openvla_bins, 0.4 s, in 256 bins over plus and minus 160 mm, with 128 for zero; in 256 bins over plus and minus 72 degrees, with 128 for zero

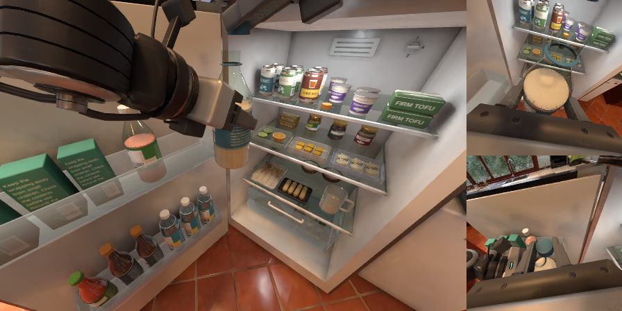R 10 -188 219, -75 4 66, 56 -49 67, 31. L -2 -69 288, 50 2 86, 80 35 -48, 69. Camera 203, 0 -81 -59

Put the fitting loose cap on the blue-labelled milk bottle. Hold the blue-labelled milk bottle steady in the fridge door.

118 138 123 128 126 126 42 128 128 128 128 128 128 130
